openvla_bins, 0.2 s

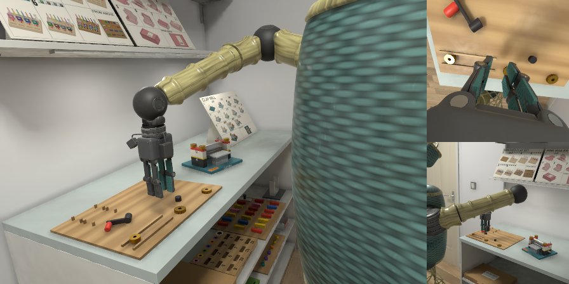R -144 125 786, 7 97 25, 59 -24 77, 31. Base. Camera 395, -7 -97 -24

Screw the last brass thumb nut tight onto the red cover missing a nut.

117 138 103 126 101 121 71 128 128 128
